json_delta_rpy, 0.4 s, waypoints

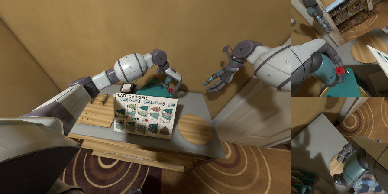R 748 -171 290, -34 63 -70, 30 -63 -71, 44, tips 22 26 153, 30 90 154, 6 90 154. L 679 53 247, -2 -1 -100, -36 93 0, 22, tips 22 -35 153, 30 -77 155, 6 -78 154. Base. Head 22 46. Camera 120 30 708, 65 26 -72, 37 -93 0

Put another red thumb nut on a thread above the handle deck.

{"right": {"position": {"x": 0.2, "y": 0.2, "z": 0.2}, "thumb": {"thumb_x": -0.2, "thumb_y": 0.1, "thumb_z": 0.0}, "index": {"index_x": 0.0, "index_y": -0.1, "index_z": 0.0}, "middle": {"middle_x": 0.0, "middle_y": 0.9, "middle_z": -0.1}}, "left": {"position": {"x": -8.6, "y": -4.7, "z": -3.8}, "rotation": {"roll": -0.1, "pitch": 0.9, "yaw": 0.0}, "grip": 0.06, "thumb": {"thumb_x": 1.5, "thumb_y": -11.0, "thumb_z": -2.8}, "index": {"index_x": -0.5, "index_y": 8.1, "index_z": -2.3}, "middle": {"middle_x": 0.2, "middle_y": 3.9, "middle_z": -1.3}}}
